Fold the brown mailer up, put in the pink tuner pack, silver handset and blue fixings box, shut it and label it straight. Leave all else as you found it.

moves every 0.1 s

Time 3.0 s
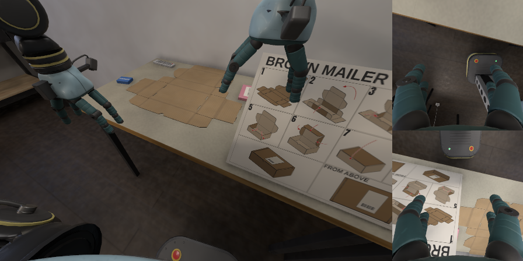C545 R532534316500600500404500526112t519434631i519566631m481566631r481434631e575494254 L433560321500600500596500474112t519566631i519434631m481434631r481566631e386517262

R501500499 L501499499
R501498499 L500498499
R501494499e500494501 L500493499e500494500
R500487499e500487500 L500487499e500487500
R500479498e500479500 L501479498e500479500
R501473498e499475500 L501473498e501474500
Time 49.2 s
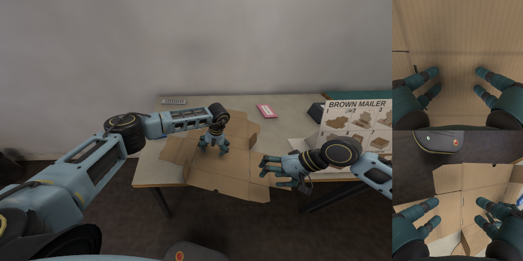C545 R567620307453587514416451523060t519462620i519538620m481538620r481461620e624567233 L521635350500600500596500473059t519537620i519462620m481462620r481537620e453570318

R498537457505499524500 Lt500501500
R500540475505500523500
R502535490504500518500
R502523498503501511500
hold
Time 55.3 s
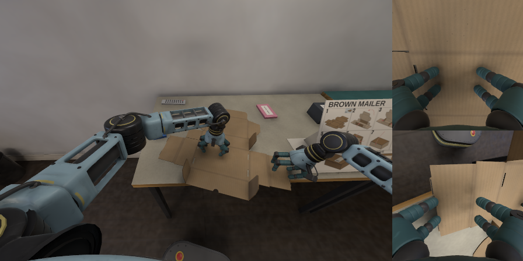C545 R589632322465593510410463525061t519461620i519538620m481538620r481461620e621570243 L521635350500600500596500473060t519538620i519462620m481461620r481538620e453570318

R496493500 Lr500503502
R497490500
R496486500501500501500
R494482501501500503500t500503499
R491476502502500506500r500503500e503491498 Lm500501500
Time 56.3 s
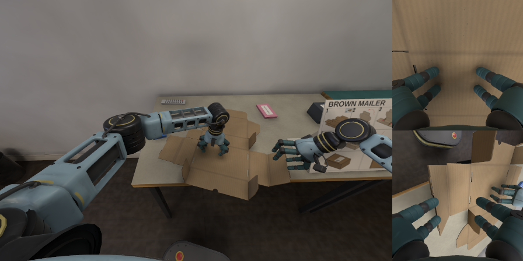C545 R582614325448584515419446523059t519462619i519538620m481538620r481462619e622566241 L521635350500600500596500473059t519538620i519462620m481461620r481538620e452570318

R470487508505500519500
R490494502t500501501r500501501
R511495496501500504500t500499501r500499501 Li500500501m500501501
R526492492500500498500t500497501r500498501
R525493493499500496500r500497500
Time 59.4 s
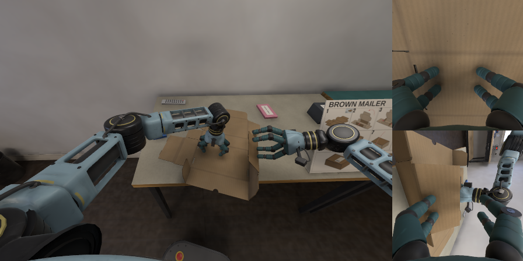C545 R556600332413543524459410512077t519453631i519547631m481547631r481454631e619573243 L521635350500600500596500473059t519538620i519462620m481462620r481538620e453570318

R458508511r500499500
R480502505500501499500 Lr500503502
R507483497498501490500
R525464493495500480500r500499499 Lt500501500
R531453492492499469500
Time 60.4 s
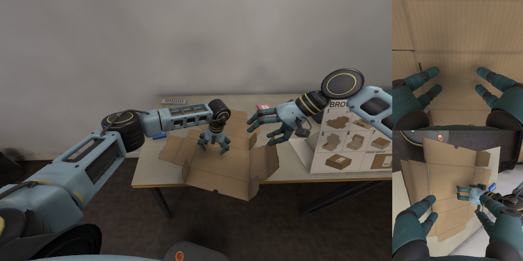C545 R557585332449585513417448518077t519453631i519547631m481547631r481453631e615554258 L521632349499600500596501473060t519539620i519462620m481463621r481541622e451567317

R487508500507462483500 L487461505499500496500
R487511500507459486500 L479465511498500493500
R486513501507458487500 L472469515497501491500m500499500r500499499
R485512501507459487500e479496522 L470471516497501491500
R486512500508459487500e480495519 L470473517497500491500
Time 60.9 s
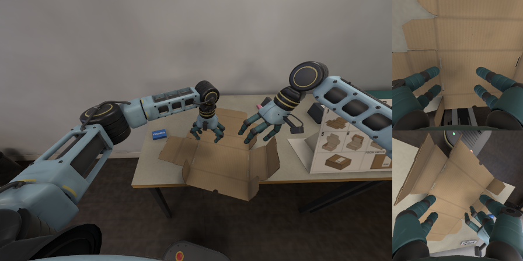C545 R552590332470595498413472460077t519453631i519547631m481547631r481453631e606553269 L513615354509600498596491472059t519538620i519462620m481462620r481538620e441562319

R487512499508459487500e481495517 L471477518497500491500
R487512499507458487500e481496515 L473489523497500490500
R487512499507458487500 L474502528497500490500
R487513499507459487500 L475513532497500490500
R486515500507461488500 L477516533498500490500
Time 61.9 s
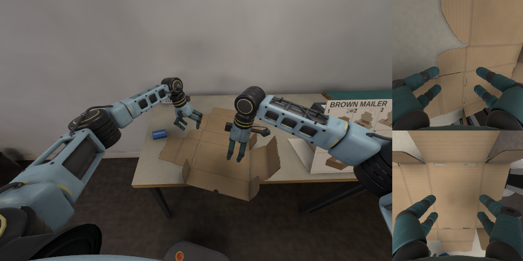C545 R539614334501600499473499404077t519453631i519547631m481547631r481453631e592557279 L496622376535593490590464475059t519538620i519462620m481462620r481538620e435567317

R496558499 L501529503
R499548499 L502523500
R500537499 L502519498
R500522499 L502512498
R500510499501500500500
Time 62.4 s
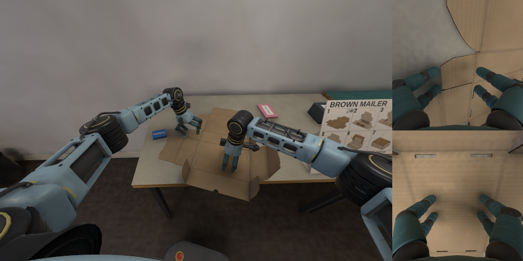C545 R538633335500600500472500404077t519454631i519547631m481547631r481453631e589566279 L497632377536593490589463474059t519538620i519462620m481462620r481538620e438571317

Rt500499500
hold
Li500499500
hold
Rm500501500 L504501498
Ri500501500 L509501497
L511501496m500499501
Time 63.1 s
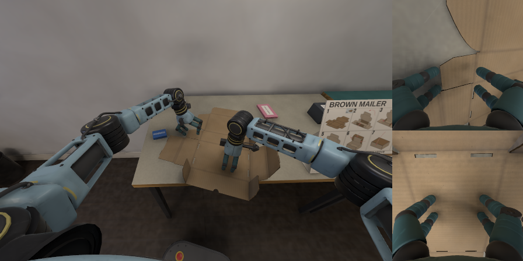C545 R538633335500600500472500404077t519453631i519547631m481547631r481453631e590566280 L498633377535593490589463474060t519538620i519462620m481462620r481538620e440571317

Rm500501501 Lm500499501
hold
L503499498i500500501
Rt499499501 L503497499
L502494499
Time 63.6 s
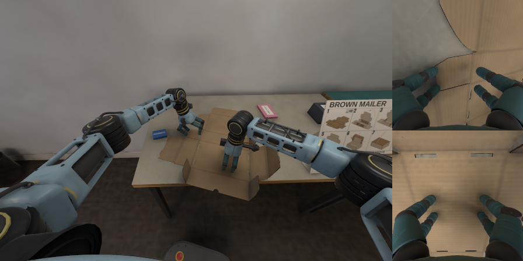C545 R538633335500600500472500404078t519454631i519547631m481547631r481453631e590566280 L499632377535593490590464474061t519538620i519460620m481461620r481538620e440571317

L502491499i500502500m500501501
Rt499498500m500501500 L502489499m500502500
L503485498499500498500
L505481498499500497500i500503500
L508476497498500494500
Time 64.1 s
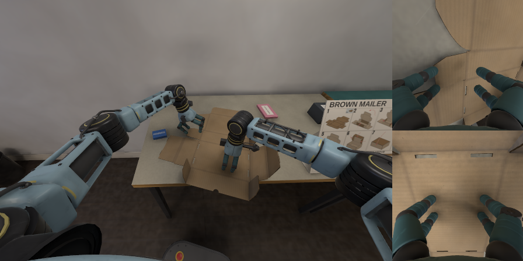C545 R538632335500600500472500404078t518454631i519547631m481547631r481453631e590566280 L500627376537592489589462475061t519538620i519460621m481460621r481538620e439569318

Ri500499500 L511473496498500491500i500504499m500503499
Rt500497500m500501501 L516471495497500487500m500504499
L522471493496500484500i500505499
L529475491495500483500m500504499
L537482489495500483500i500501500m500504500
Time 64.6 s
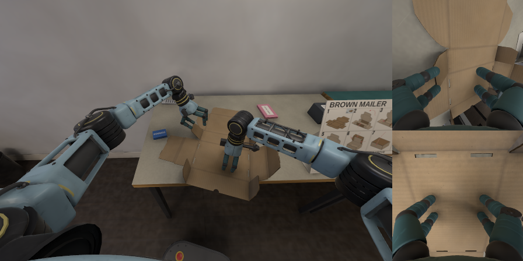C545 R539633335500600500472500404078t519453631i519547631m481547631r481453631e590566280 L507615374552584486581446477058t519538620i519464620m481462619r481538620e437568318

L541493488496500486500i500499500
L540506488497500489500i500497501
R501506499m500502500 L537517490497500491500i500495501m500499502
R501506499500500500500 L531524491498500493500i500493501m500496502
L526529493498499493500i500490502m500492503
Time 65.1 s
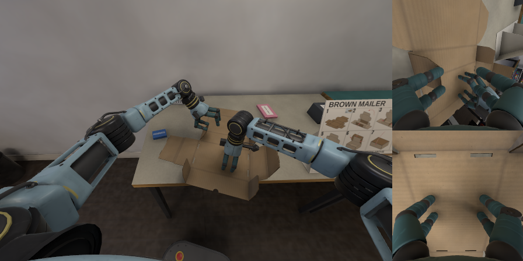C545 R538633336500600500472500404078t518452631i519547631m481546631r481453631e589566280 L521614371563575482572434479052t519538620i519470618m481470618r481538620e444572318

Rt500499499m500503500 L522530494498499493500i500490502m500490503
L517523495i500497500m500493501
Rt500499500 L510514496499500497500i500501500m500495500
Rr500500501 L502501498502500505500
L496487500505500517500
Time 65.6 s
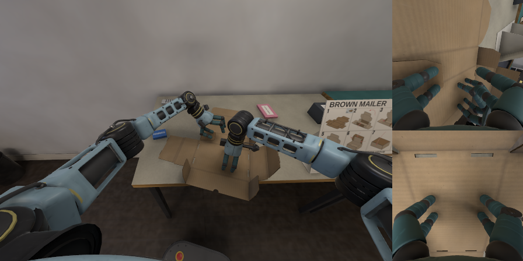C545 R538633335500600500472500404078t518453631i519547631m481547631r481453631e590566280 L529624368568571480568429481060t519538620i519461620m481460621r481538620e449576316

L487476503508500526500
Ri500499501 L475471507508500530500
L462472509508499529500m500501500
Rm500502501 L452478509507499526500
L448484501505500518500m500502499
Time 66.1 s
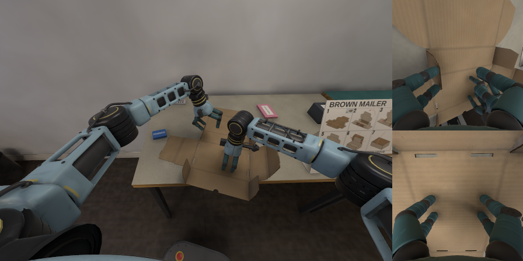C545 R538633335500600500473500404078t518453631i519547631m481547631r481453631e590566280 L517614371536593490589462475060t519538620i519462620m481460621r481538620e446564319

L447488490502500508500m500502499
L447494480499500500500
Rm500502500 L446502475498501497500m500501500
Rr500501500 L446509474497501496500
L446513473497501495500
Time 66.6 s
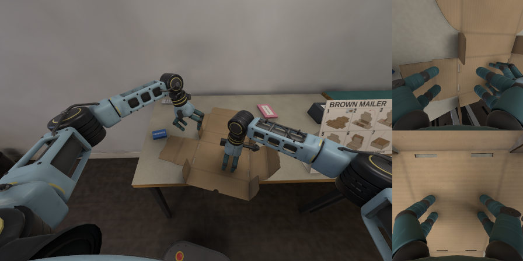C545 R538632335500600500473500404078t518453631i519547631m481547632r481453631e590566280 L495612365532594492591467474060t519538620i519462620m481462620r481538620e423564315

Ri500499500 L445519475
L445526480
L449533485499500499500
L457536489
L471535492
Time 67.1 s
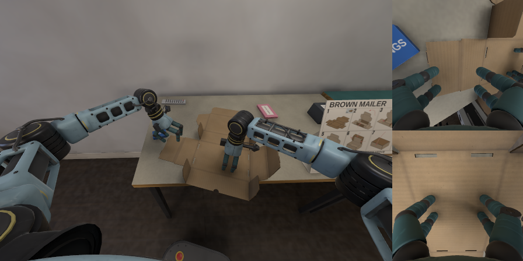C545 R538632335500600500473500404079t518453631i519547631m481547631r481453631e590566280 L473623357536593491589463475060t519538620i519462620m481462620r481538620e404567305

L486533496
Rm500502499 L499526497
Rt500500501 L508515497
L511505496
Ri500498500m500501500 L510502497
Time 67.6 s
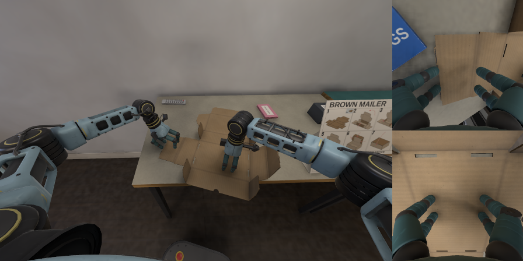C545 R538633335500600500473500404079t519452631i519547631m481549631r481453631e590566280 L471632356536593490589463475060t519538620i519462620m481462620r481538620e403570303

Rm500499500 L506501498
Rt500501500 L504499499
Rm500498501 L503496499
Ri500499501 L503494499
Rt500501500m500497501 L503492500i500502500
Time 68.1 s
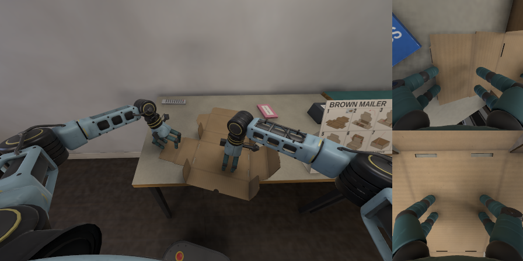C545 R538633335500600500473501404079t519452631i519547631m481549631r481453631e590566280 L472632355535593490590463475061t519538620i519461620m481461620r481538620e403570303

L503489500m500502500
Rt500501500m500496501 L504486499500500499500
L505482498499500497500
L508477497498501494500i500503500m500503500
Rm500495500 L512472496497501490500i500502500m500504500
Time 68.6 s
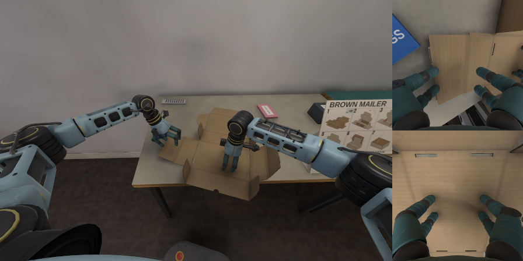C545 R539633335500600500473500404079t519452631i519547631m481549631r481453631e590566280 L473627355537592490589462475060t519538620i519462620m481459621r481538620e403568303

L519468495496500487500i500500499
Rt500502500 L525468493496500484500i500499500m500505499
Ri500498501m500495501r500500501 L530471492495500481500m500501499e500499500
L533478490494500479500m500499500
L525484493495500482500
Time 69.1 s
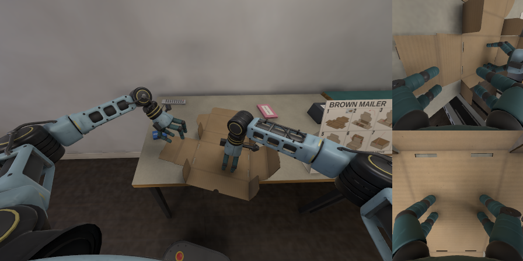C545 R538633335500600500473500404077t519454631i519547631m481546631r481453631e590566280 L484613352558580484577440478060t519538620i519462620m481463620r481538620e402567303

Rm500497500 L506491498m500499500
L487494504499500497500
L474494507501500503500
Rm500498500 L474494507501500505500
Rt500499500i500499500m500499500 L483495504
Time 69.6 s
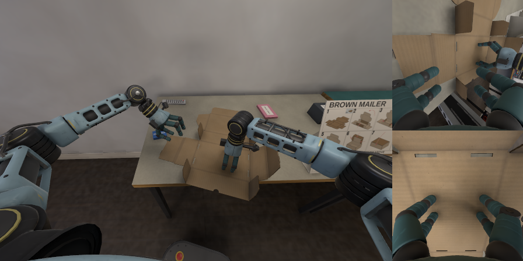C545 R538633335500600500473500404076t519454631i519547631m481545631r481453631e590566280 L480610353563576482573435479060t519538620i519462620m481462620r481538620e400567302

hold
Rm500500501r500501500
hold
Rm500501500
hold
Rm500501500
Rt500499500 L502500500
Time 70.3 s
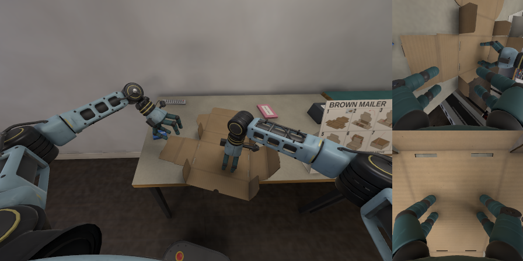C545 R538633335500600500473500404077t519454631i519547631m481545631r481453631e590566280 L478609354561577482574436479060t519538620i519462620m481462620r481538620e400566301

Ri500498500m500502500
hold
L501500500
hold
Rm500503500
Rt500498500r500500501
Rr500499500 L499502500501500502500
L489511503503500511500
Ri500498501m500504501 L478522506506500520500
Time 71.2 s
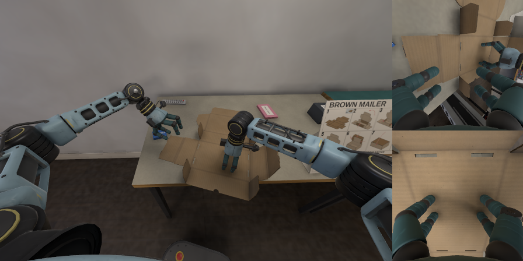C545 R538633335500600500473500404079t519452631i519547631m481546631r481453631e590566280 L477610354559579483576439478060t519538620i519462620m481462620r481538620e400566302

L475535507507500523500
L480542505506500520500
Rm500505500 L489542503504500514500
L495537501502500508500
Rt500500501 L500531500501500504500
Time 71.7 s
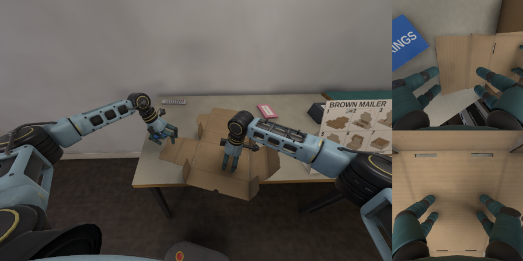C545 R538633335500600500473500404079t519452631i519547631m481546631r481453631e590566280 L469626356537592489589461475060t519538620i519462620m481462620r481538620e402568303

Ri500497500m500506500 L503526499
L508517497
L511508496
R501506498t499500500i500498500 L511503496
Ri500497500m500502500r500502500
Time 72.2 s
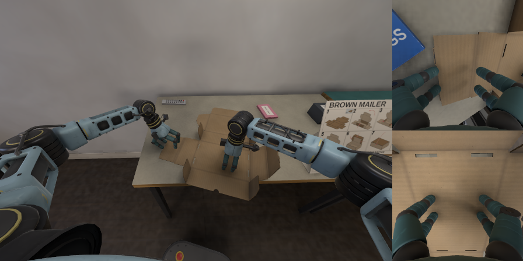C545 R539633336500600500473500404077t519452632i519546631m481546631r481453631e590566280 L471633356535593490589463474060t519538620i519461620m481462619r481538620e404570304

Rt500505500i500490500m500491500r500510500
Rt500511500i500483500m500483500r500518500
Li500501501m500500501
Rt500507500i500492500m500490500r500508500
Rt500499500i500501500m500499500r500499500 L504501499
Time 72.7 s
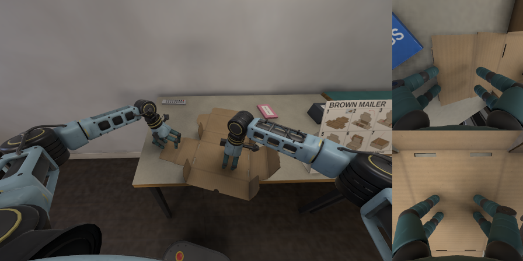C545 R538633335500600500473500404060t518460631i519536631m481538631r481464631e590566280 L472633356535593490590464474060t519538620i519461620m481462620r481538620e404570304

Rt500497500i500504500m500502500r500495500 L504499499
Rt500496500i500506500m500504500r500494500 L504497499i500502501m500501501
Rt500495500i500507500m500505500r500493500 L504495499
Rm500505500r500494500 L503492499m500502501
Rt500495500i500507500m500505500r500495500 L503489499i500503500
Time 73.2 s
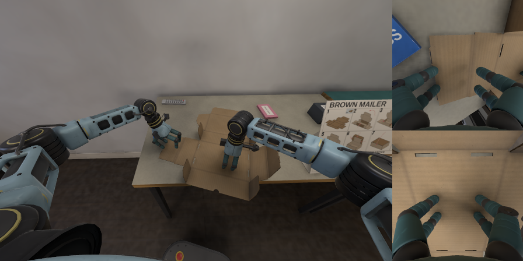C545 R538633335500600500473500404063t518459631i519539631m481539631r481460631e590566280 L472632355536593490589463474061t519538620i519460621m481460621r481538620e404570304

Rr500496500 L503489499m500503500
Rm500505500r500497500 L503492499
Rt500496500i500504500r500497500 Li500504499
Rm500506500 Li500505499m500504499
hold
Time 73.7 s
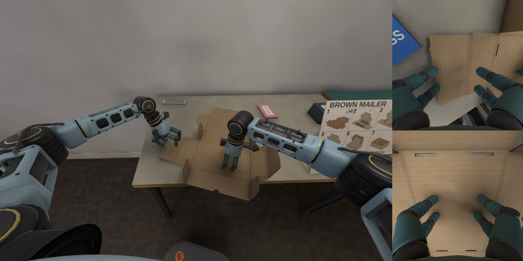C545 R539633335500600500473500404068t518458631i519542631m481540631r481456631e590566280 L473629355536593490589463474061t519538620i519461621m481461621r481538620e404569304

Li500505499m500505499
L503498499i500505499
L505492498500500498500i500505499
Ri500504500 L507485497499500496500i500505499
L511477496498500492500m500505499
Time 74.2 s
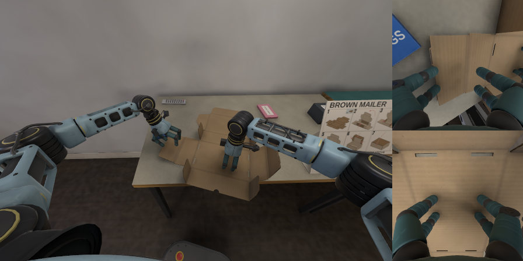C545 R539633335500600500473500404069t518457631i519542631m481541631r481456631e590566280 L473626355538592490589461475061t519538620i519460620m481460620r481538620e403568303

Rt500497500 L515472495497500489500i500506499
Rr500498500 L522469493496500485500m500506499
L529469492495500482500i500507499
L536474490494500479500m500507499
L537481489494500478500
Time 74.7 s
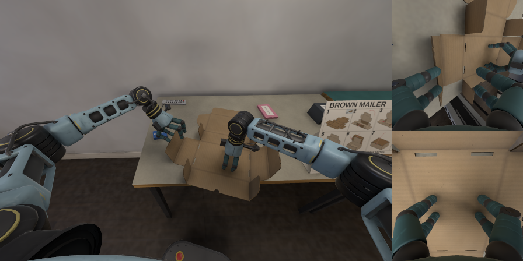C545 R539633335500600500473500404071t519456631i519543631m481542631r481455631e590566280 L483613353556581484578442478055t519538620i519466619m481465618r481538620e403568303

L521489494496500484500m500503501
L500493500i500499501m500500502
L480493505500500499500i500496501m500496501
L472492507501500503500i500495501
L478494505m500496500
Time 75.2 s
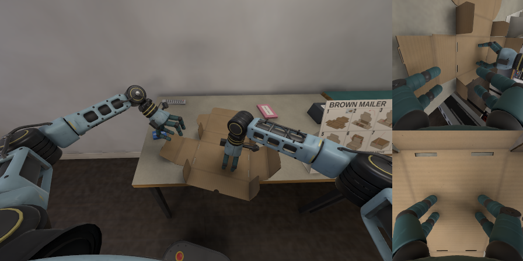C545 R538633335500600500473500404072t518456631i519544631m481542631r481455631e590566280 L480610353563576483573435479058t519538620i519464620m481464620r481538620e401568301

hold
hold
L500499500
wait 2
L491504502498500495500t500507509i500490511m500491511r500509511
L482508505497500489500t500509511
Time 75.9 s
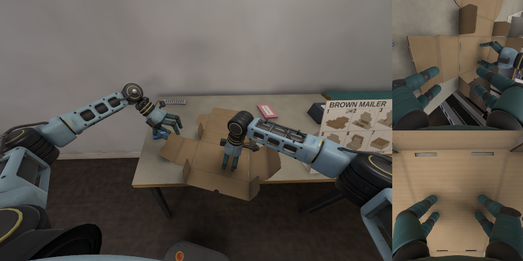C545 R538633335500600500473500404072t518456631i519544631m481542631r481455631e590566280 L477610354563576482573435479063t519540622i519460623m481460622r481540623e399568301

L473511507495500485500m500493509e494505492
L471512507495500483500i500498503
L474515506496500483500
L480519505496500483500
L487525503496500484500
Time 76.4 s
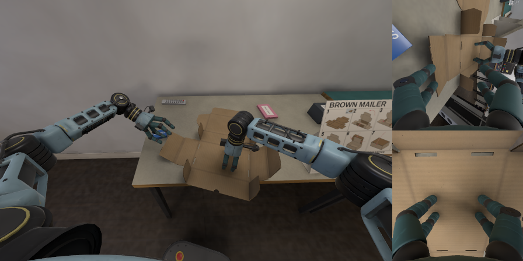C545 R538633335500600500473500404072t519456631i519544631m481542631r481455631e590566280 L467615357579557478555418484078t519547631i519453631m481453631r481547631e398571298

L494528501496500486500
L510522497497500489500
L525513493498500492500
L536500490
L539489489
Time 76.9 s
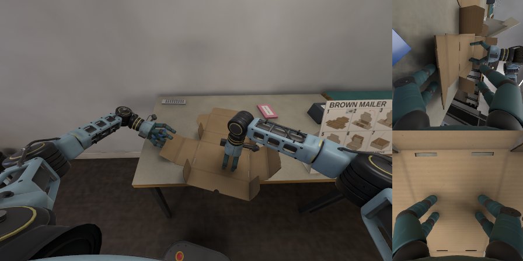C545 R539633335500600500473500404072t519456631i519544631m481542631r481455631e590566280 L470622356587543475541410488077t519547631i519453631m481453631r481547631e402578299

L538476489
L536465490
L535459490
L536458490500500499500
L541463488
